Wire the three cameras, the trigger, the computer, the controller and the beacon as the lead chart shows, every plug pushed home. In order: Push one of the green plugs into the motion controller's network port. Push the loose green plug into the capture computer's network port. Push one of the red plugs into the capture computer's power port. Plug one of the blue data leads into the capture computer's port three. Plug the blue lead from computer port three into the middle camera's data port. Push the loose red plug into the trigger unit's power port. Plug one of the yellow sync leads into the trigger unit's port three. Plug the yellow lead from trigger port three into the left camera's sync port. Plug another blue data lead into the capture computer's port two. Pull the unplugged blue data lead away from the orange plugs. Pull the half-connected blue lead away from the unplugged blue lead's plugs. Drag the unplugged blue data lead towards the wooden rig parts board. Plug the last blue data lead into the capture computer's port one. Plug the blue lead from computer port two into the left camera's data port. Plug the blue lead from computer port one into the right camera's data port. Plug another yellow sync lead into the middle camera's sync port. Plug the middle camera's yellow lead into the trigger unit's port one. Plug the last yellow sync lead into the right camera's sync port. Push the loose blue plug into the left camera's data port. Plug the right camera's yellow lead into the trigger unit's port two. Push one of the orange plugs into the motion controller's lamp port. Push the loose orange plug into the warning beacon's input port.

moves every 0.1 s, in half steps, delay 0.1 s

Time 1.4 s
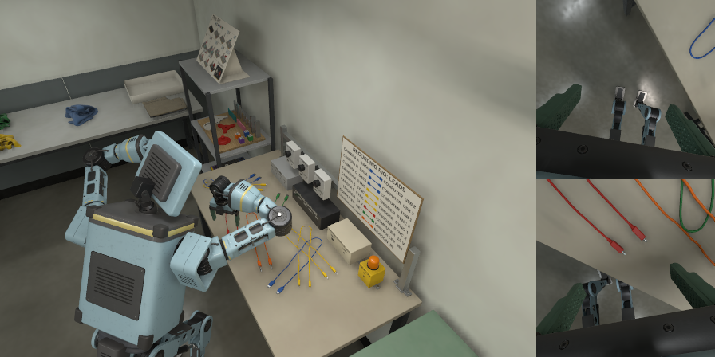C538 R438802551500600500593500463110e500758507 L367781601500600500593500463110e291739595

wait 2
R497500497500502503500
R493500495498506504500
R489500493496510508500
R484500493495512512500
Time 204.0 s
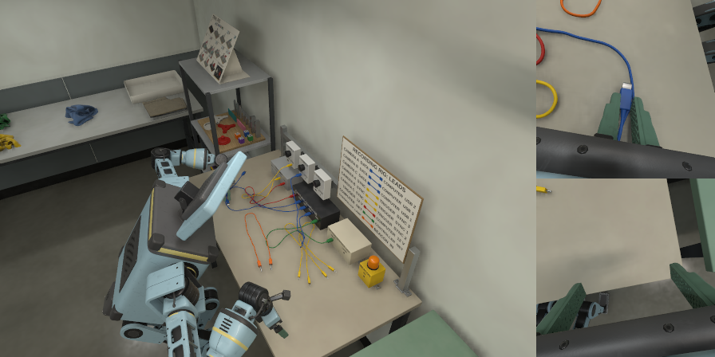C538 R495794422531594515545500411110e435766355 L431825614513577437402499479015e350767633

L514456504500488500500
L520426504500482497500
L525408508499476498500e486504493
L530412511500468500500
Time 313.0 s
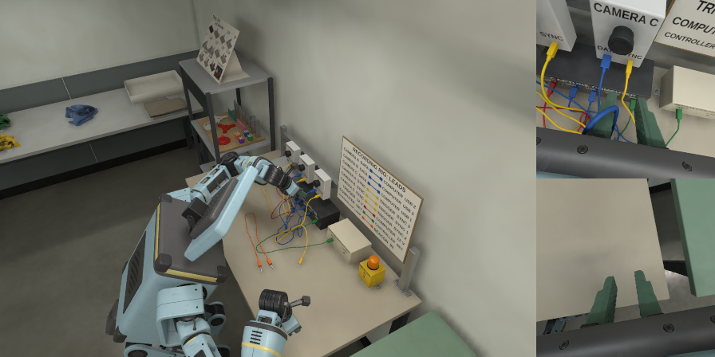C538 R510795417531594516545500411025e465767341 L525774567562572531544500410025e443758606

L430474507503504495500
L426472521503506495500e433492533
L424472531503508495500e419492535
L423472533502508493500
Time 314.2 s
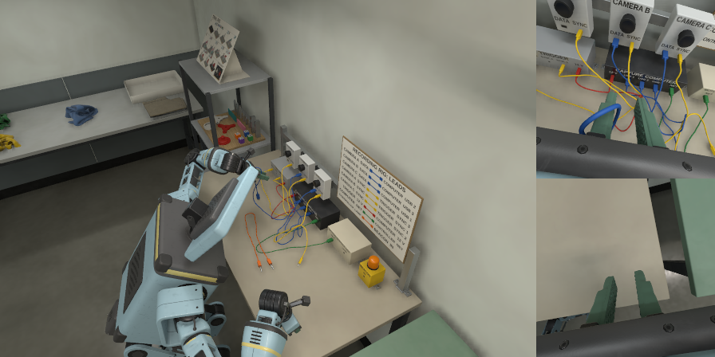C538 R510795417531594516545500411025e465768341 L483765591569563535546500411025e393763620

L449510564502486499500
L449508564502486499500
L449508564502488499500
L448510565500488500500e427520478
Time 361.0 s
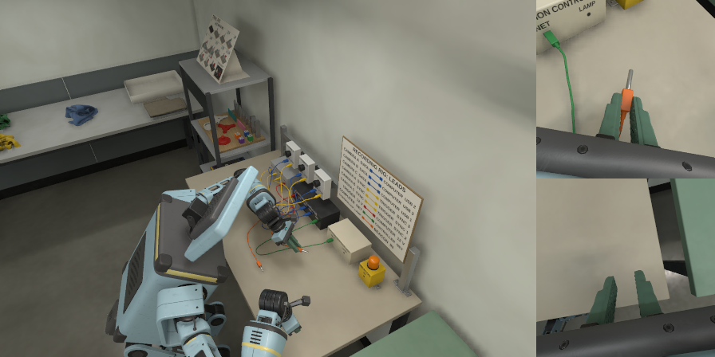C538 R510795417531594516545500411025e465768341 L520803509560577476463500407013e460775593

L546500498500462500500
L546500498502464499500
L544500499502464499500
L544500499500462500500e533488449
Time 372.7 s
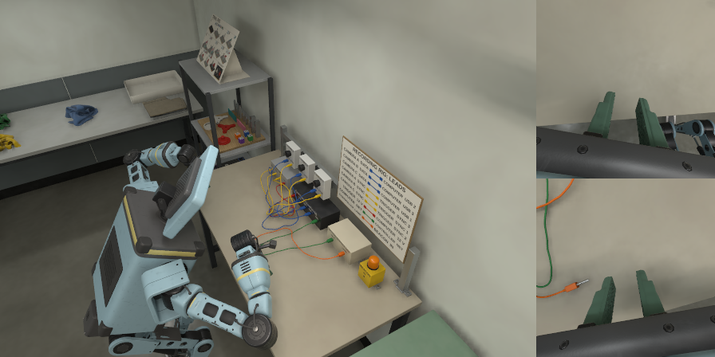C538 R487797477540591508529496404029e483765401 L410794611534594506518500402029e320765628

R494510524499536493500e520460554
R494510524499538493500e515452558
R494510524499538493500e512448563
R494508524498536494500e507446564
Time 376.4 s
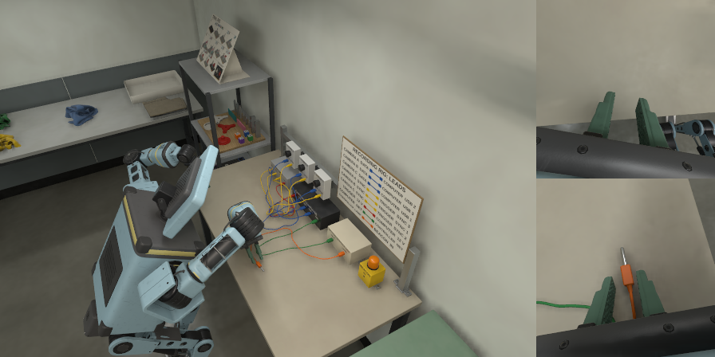C538 R475825510534577446415500447029e471735481 L410794611534594506518500402029e320765628

R502510496
hold
hold
hold
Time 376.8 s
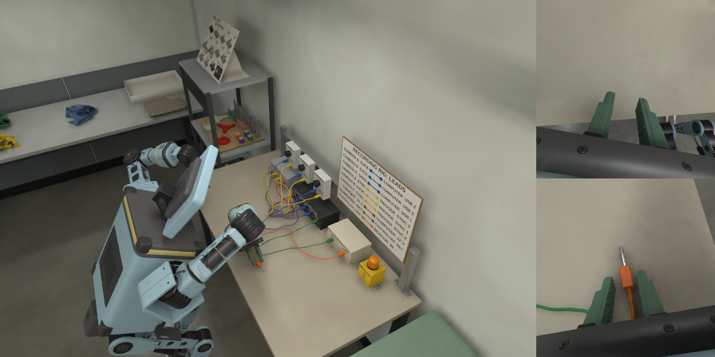C538 R475826509534577446415500447029e471736481 L410794611534594506518500402029e320765628

R500500500500500500471
hold
hold
hold
hold
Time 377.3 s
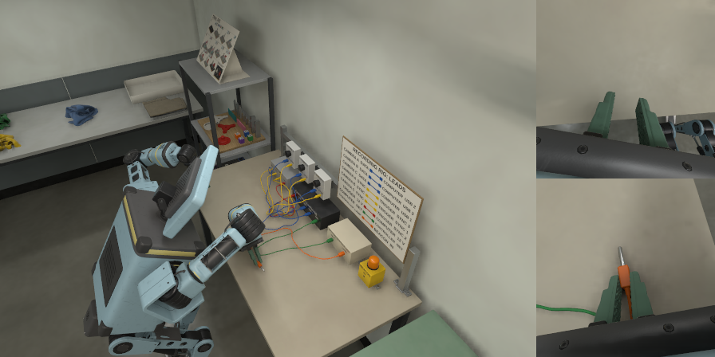C538 R475826509534577446415500447013e471736481 L410794611534594506518500402029e320765628

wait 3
R509480498500498500500e495480491
R519456494500494500500e499468474
R531430490500488500500e517470446
R543414482500484500500
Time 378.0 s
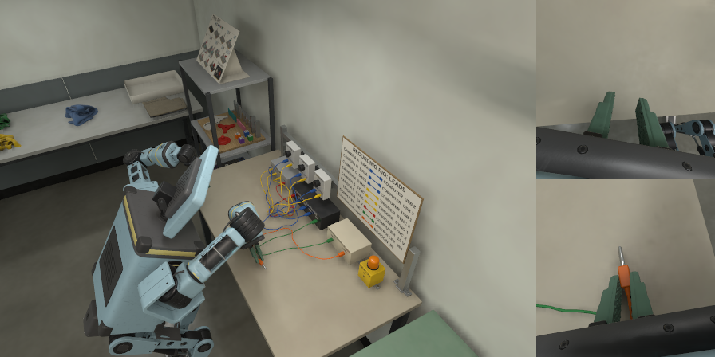C538 R479818508537577448418500443013e472731475 L410794611534594506518500402029e320765628

R562418477498476501500e522470424
R575434473498468501500e528484416
R582464470500464500500e537508414
R586486469499462498500e537520414
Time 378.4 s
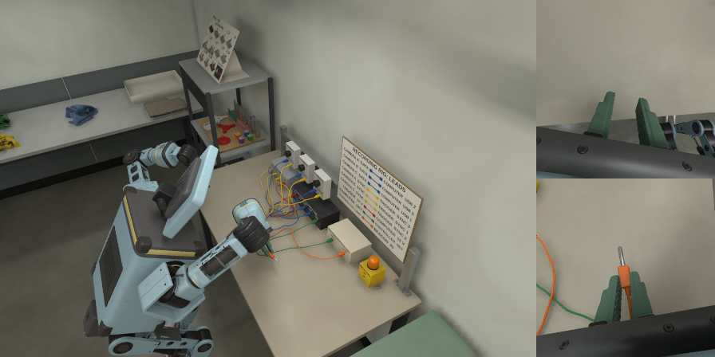C538 R491804503545577455430500429013e476727462 L410794611534594506518500402029e320765628

R586498469499462498500e534530416
R585500470500462500500e530532412
R583500471500460500500e529544407
R583500471500460500500
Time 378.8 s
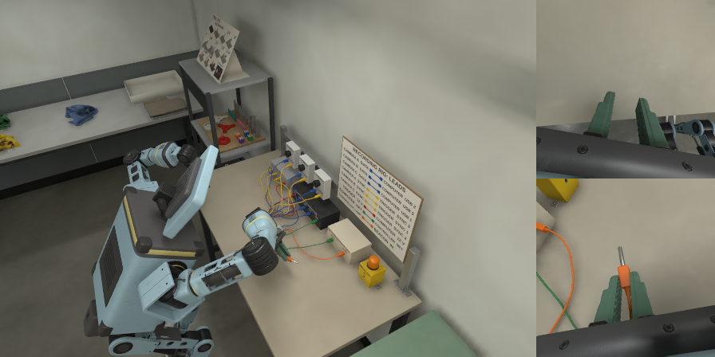C538 R510804496556577469452499412013e483732444 L410794611534594506518500402029e320765628

R582502470500462500500e512536412
R583498471502462499500e506538414
R582500470502460499500
R582500470499460498500
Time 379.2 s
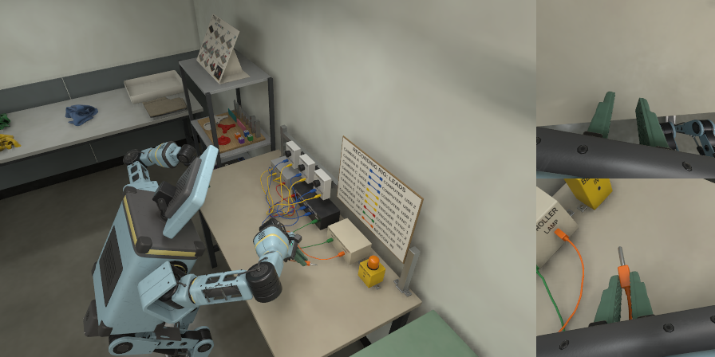C538 R529804489563577489483500401013e486743421 L410794611534594506518500402029e320765628

R580500471499462498500
R580500471500462500500
R580500471500460500500
R580500471500460500500e488518455
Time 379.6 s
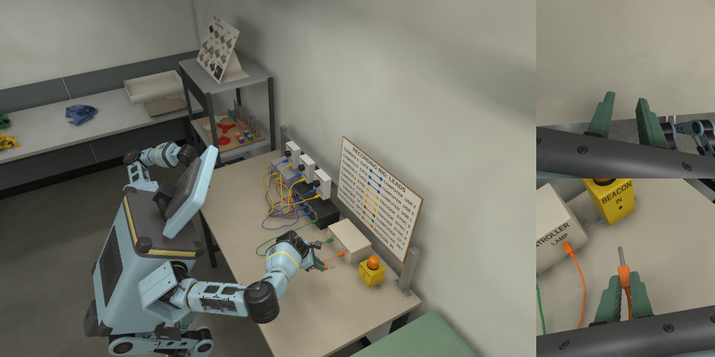C538 R547804482563577507512499401013e483748408 L410794611534594506518500402029e320765628

R582510470500462500500e493518470
R580522471500464500500e497522481
R572546473500470500500e504534492
R562562477502478499500e510534505
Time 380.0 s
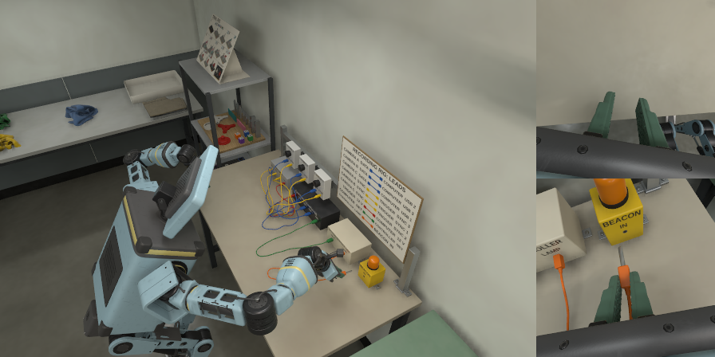C538 R562807476560577522535499406013e483751404 L410794611534594506518500402029e320765628

R542554485502488499500e508530506
R523534493500494500500e506520508
R509518498e502506506
hold
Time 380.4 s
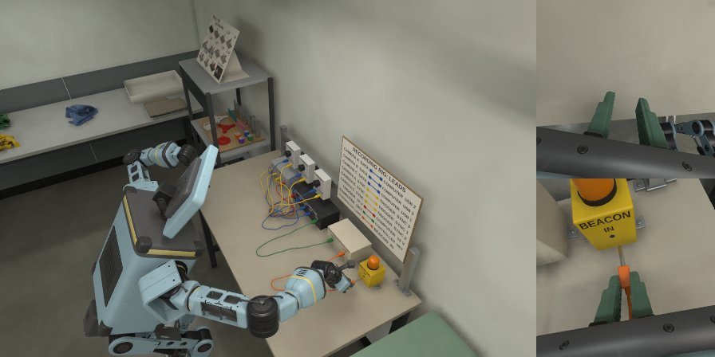C538 R570817473558577527543499410013e485757406 L410794611534594506518500402029e320764628

hold
hold
R507504515502498499500
R515510527
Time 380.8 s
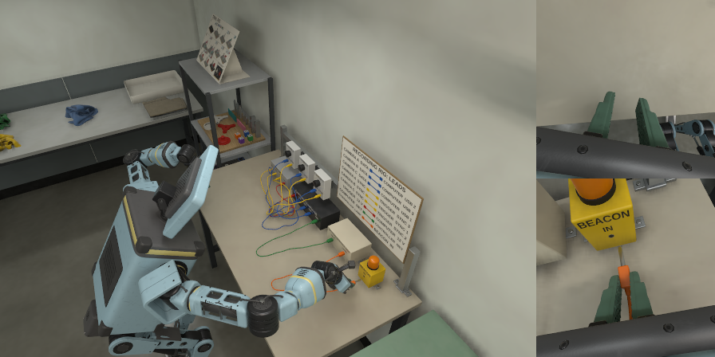C538 R570817474558576528543500410013e485757407 L410794611534594506518500402029e320765628

R518510524502500499500
R516504515502500499500
R512500508
R512500508
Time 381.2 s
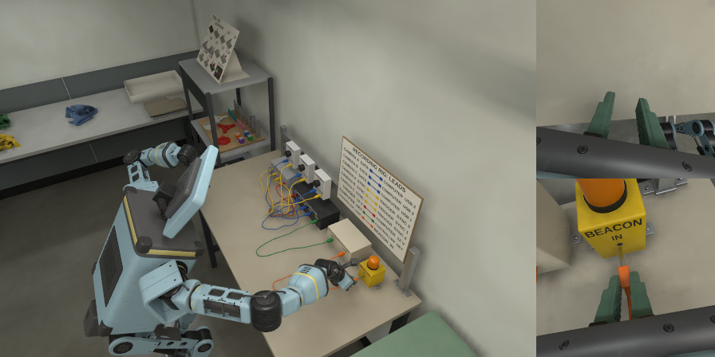C538 R574819478559576529544500410013e487759411 L410794611534594506518500402029e320765628

R514500507
R514500507
hold
R503500503
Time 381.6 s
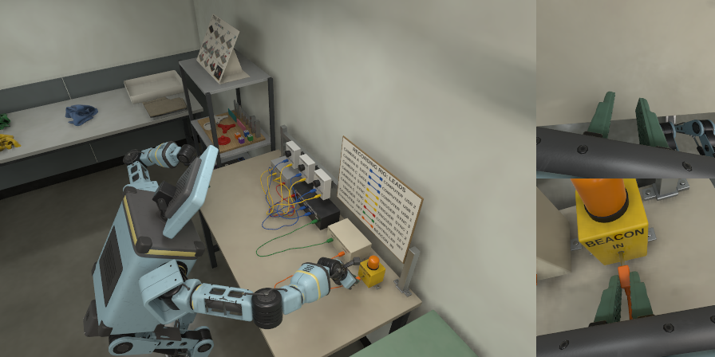C538 R576819479559576528543500410013e488759414 L410794611534594506518500402029e320765628

hold
hold
R511502507502500499500
R520502512
R526502515502498496500
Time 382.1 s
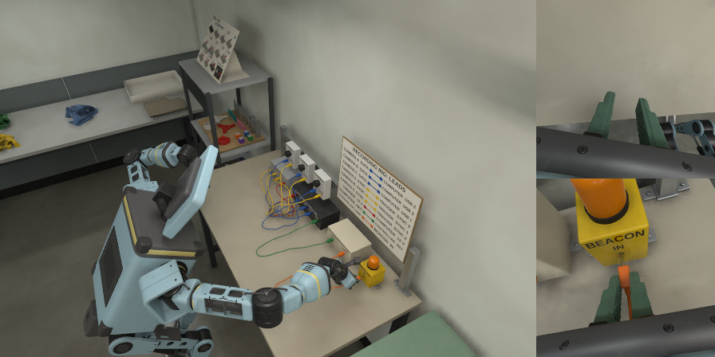C538 R577819479559576528543500410013e488760415 L410794611534594506518500402029e320765628

R529502515502498496500
R534504518503500495500
R535504520
R526504515503500495500
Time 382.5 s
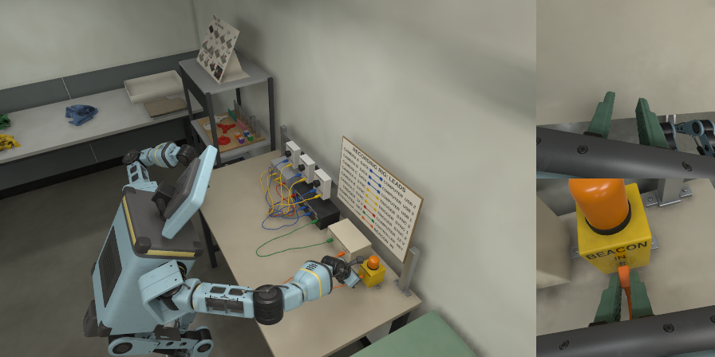C538 R581819481560575528543500410013e489762420 L410794611534594506518500402029e320765628

hold
hold
hold
R512502508503500497500
R505500503502500499500
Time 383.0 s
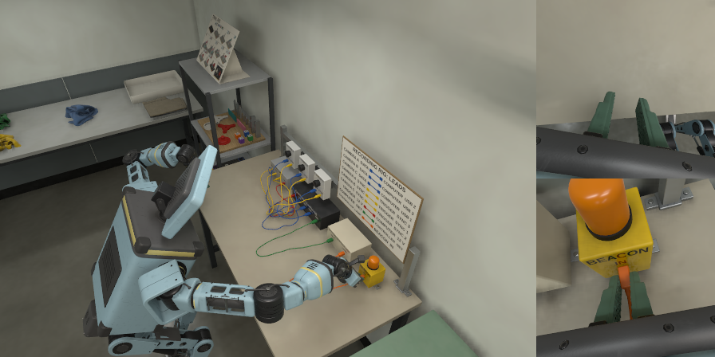C538 R581819481559575528543500410013e489762420 L410794611534594506518500402029e320765628

R500500503500500500500
R498498501e500492500
R497498503
R497498503501498502500
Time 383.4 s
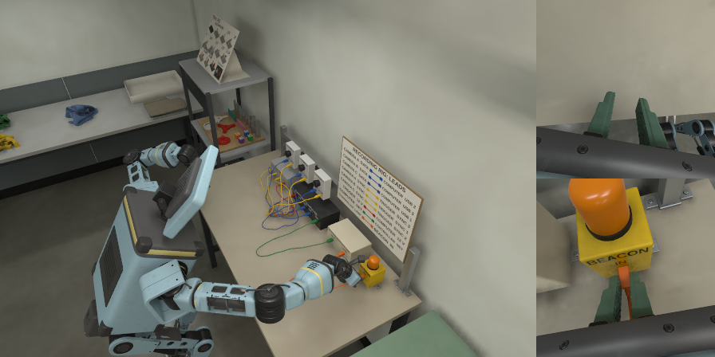C538 R581819481559576528543500410013e489761419 L410794611534594506518500402029e320765628

hold
hold
R497500500500500500516
hold
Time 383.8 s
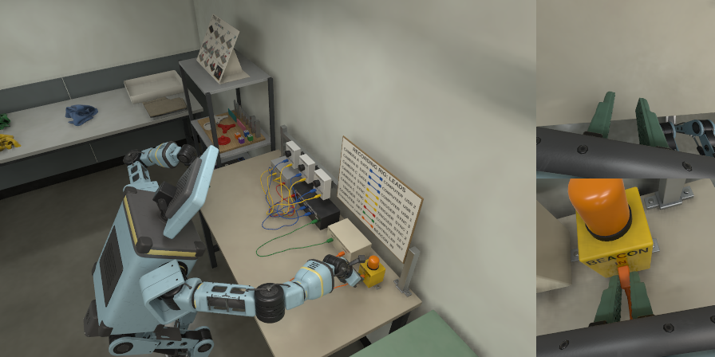C538 R581819481558576528543500410013e489761419 L410794611534594506518500402029e320765628

hold
hold
R499498498
R490490495
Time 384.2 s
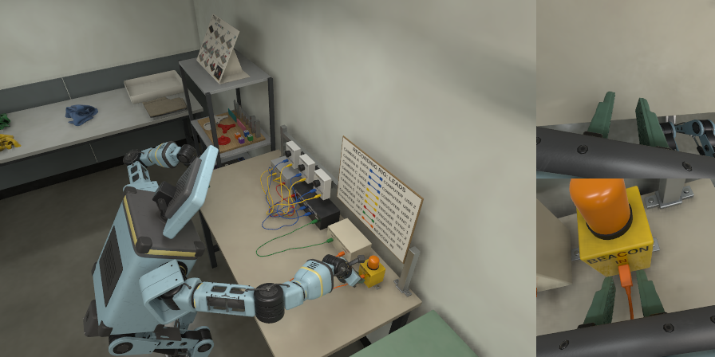C538 R581819481558576528544500410029e489761419 L410794611534594506518500402029e320765628

R482482491
R471472485
R466466482
R471470485
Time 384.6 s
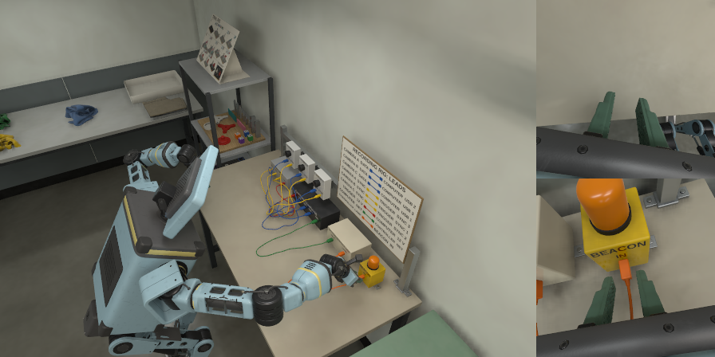C538 R577815479558576529544500410029e488758414 L410794611534594506518500402029e320765628

R482482491
hold
hold
R500500500
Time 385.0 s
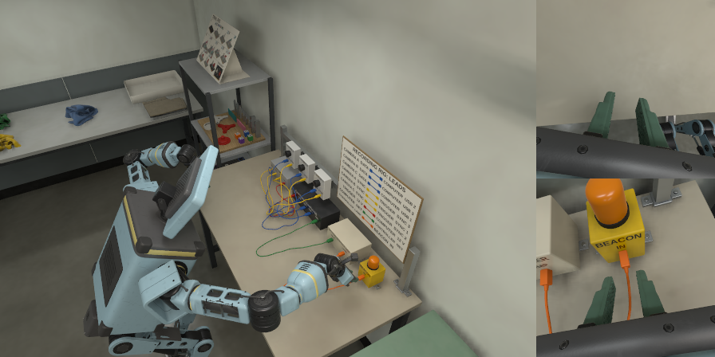C538 R573811477558576529544500410029e486756409 L410794611534594506518500402029e320765628

hold
R500496500
R500482500
R496466498e493478495
R471458488497496503500
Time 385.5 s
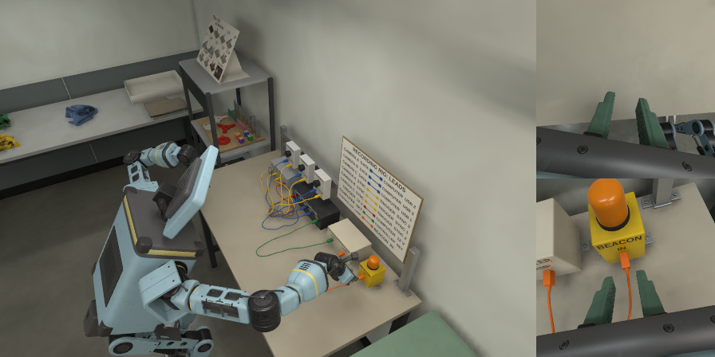C538 R572807477558576529544501410029e485754409 L410794611534594506518500402029e320765628

R442458475495494507500
R419468464495492510500
R407482458493490511500
R403492457492490512500
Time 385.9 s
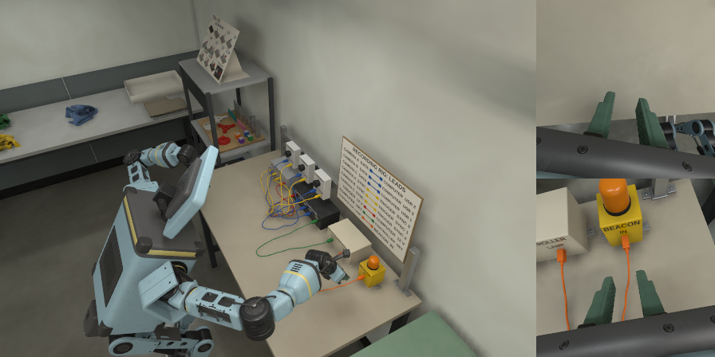C538 R557800470552580529549500413029e478751396 L410794611534594506518500402029e321765628

R401492458492490512500
R398490458492490512500e460522437
R400490456492490512500e460532440
R400492456492490515500e460532447
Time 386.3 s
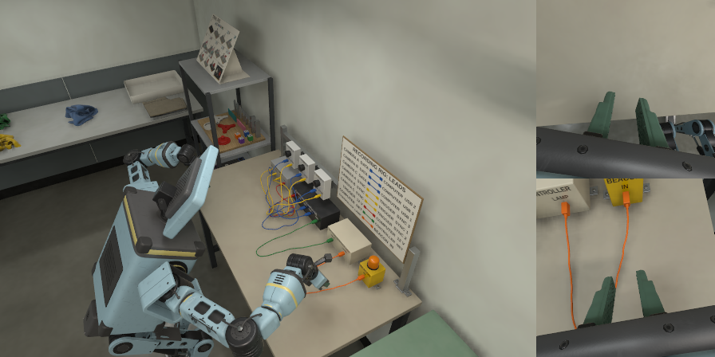C538 R535798462544585528555499416029e469756382 L410794611534594506518500402029e320765628

R400492456492490515500e459528451
R400490456492490512500
R400490456492490512500
R400492456492490512500
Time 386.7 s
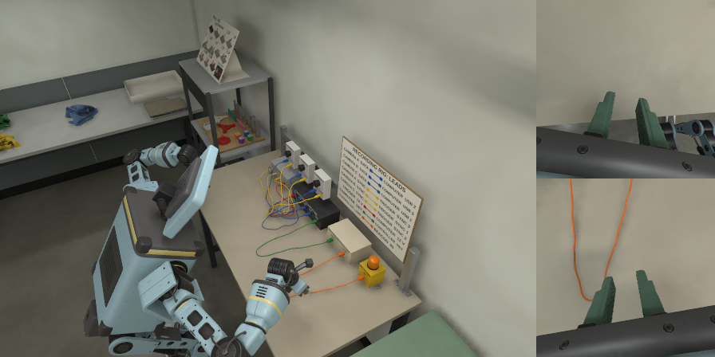C538 R514796453534590526561500420029e460761372 L410794611534594506518500402029e320765628

R403494457492492512500
R411498460493494511500
R423502465494494508500
R447504477497496505500
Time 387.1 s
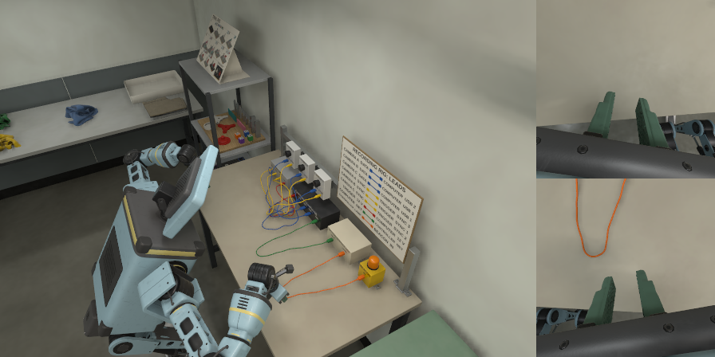C538 R495795445527593523565500424029e450766365 L410794611534594506518500402029e320765628

R470504486
R488502495
hold
R500500500
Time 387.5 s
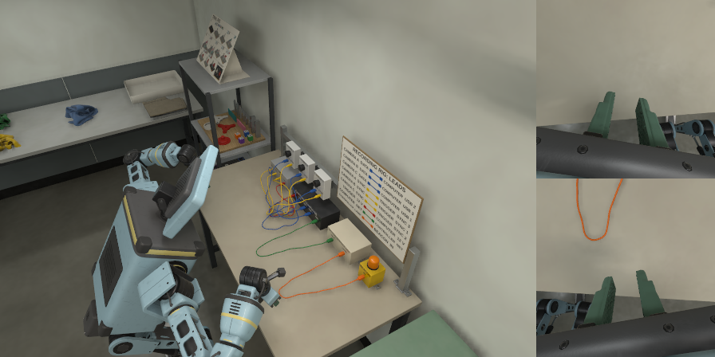C538 R491795443526594523565501424029e447767364 L410794611534594506518500402029e320765628

hold
hold
hold
hold
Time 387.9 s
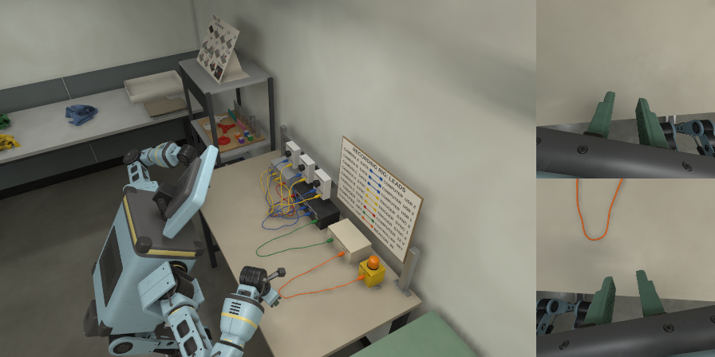C538 R491795443526594523565501424029e447767364 L410794611534594506518500402029e320765628

hold
hold
hold
hold
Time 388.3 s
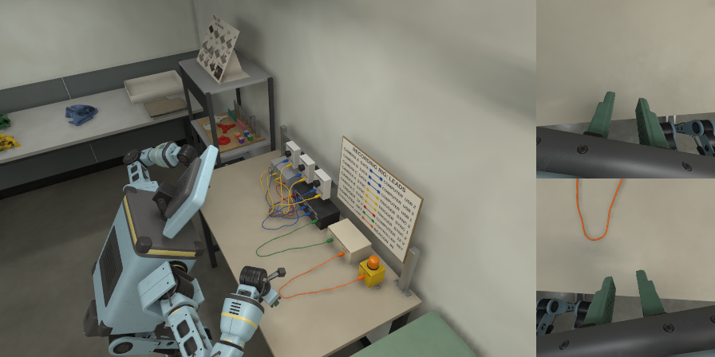C538 R491795443526594523565501424029e447767364 L410794611534594506518500402029e320765628

done
